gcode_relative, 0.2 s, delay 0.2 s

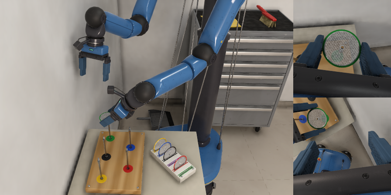R 628 -40 297, 22 8 -97, 43 -90 2, 94. L 645 55 145, 35 -62 -71, -87 -49 0, 67. Camera 1089 769 843, -55 -60 -59, -74 68 0

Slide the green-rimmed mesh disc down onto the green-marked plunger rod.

T1 G91 G1 X0.0 Y-0.1 Z0.0
T2 G91 G1 X0.4 Y-0.3 Z-1.5 A0.0 B0.0 C0.0 S63.6
